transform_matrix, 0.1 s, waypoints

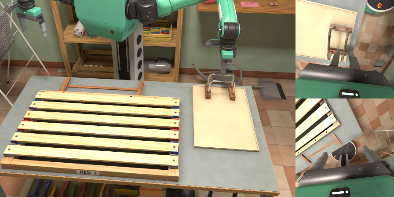R 487 -120 321, 0 0 -100, 0 -100 0, 110. L 120 692 142, 0 0 -100, -93 -38 0, 28. Base. Camera 1377 935 1012, -67 -35 -65, -46 89 0
right matrix: 1.000 -0.001 -0.003 0.487 -0.001 -1.000 -0.001 -0.120 -0.003 0.001 -1.000 0.321; gripper: 0.110
left matrix: 0.380 -0.925 0.000 0.120 -0.925 -0.380 -0.001 0.692 0.001 0.000 -1.000 0.142; gripper: 0.028
base: 0.000 0.000 0.000

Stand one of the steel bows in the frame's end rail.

right matrix: 1.000 -0.001 -0.002 0.486 -0.001 -1.000 0.000 -0.120 -0.002 0.000 -1.000 0.321
left matrix: 0.382 -0.924 0.004 0.121 -0.924 -0.382 -0.001 0.692 0.002 -0.003 -1.000 0.108
base: 0.000 0.000 0.001
